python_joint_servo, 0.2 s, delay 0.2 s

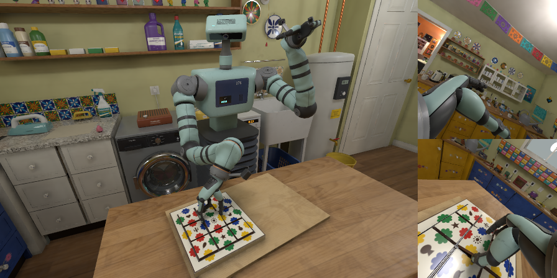R joints 34 12 -1 89 25 -135 138, 540 -327 50, 22 1 -98, 6 -100 1, 31, tips 13 9 104, 12 68 105, 6 37 53. L joints 68 12 -5 126 55 -100 124, 452 3 549, 32 -94 -10, -91 -28 -30, 81, tips 13 10 103, 18 -89 104, 3 -89 105. Torso joints 296. Camera 941 -482 487, -85 34 -40, 39 92 -5
right.servo_j([0.597, 0.207, -0.022, 1.558, 0.428, -2.359, 2.402])
right.gripper.move(0.031)
right.move_thumb(0.013, 0.009, 0.104)
right.move_index(0.012, 0.068, 0.105)
right.move_middle(0.006, 0.037, 0.053)
left.servo_j([1.192, 0.216, -0.079, 2.206, 0.963, -1.749, 2.165])
left.gripper.move(0.081)
left.move_thumb(0.013, 0.010, 0.103)
left.move_index(0.018, -0.089, 0.104)
left.move_middle(0.003, -0.089, 0.105)
torso.move(0.296)

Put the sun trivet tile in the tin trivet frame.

right.servo_j([0.592, 0.209, -0.025, 1.556, 0.426, -2.350, 2.402])
right.gripper.move(0.016)
right.move_thumb(0.014, 0.023, 0.103)
right.move_index(0.014, 0.055, 0.104)
